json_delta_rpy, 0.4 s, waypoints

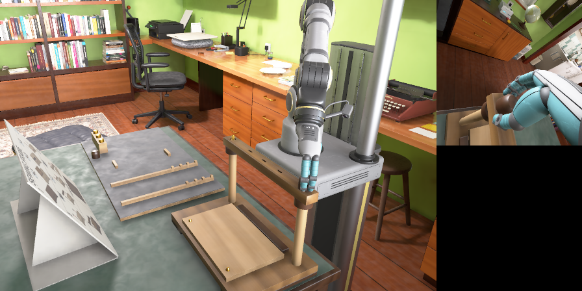R 354 346 246, -1 -1 -100, 71 71 -1, 35, tips 12 16 104, 20 63 105, 6 64 105. Base. Camera 827 815 620, -44 -79 -42, -87 49 0

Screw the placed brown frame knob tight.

{"arm": {"position": {"x": 3.3, "y": -1.2, "z": 1.5}, "rotation": {"roll": 0.4, "pitch": -0.7, "yaw": 50.1}, "grip": 0.43, "thumb": {"thumb_x": -0.7, "thumb_y": -0.4, "thumb_z": 0.0}, "index": {"index_x": 0.0, "index_y": 0.1, "index_z": 0.0}, "middle": {"middle_x": 0.0, "middle_y": -1.2, "middle_z": 0.6}}}
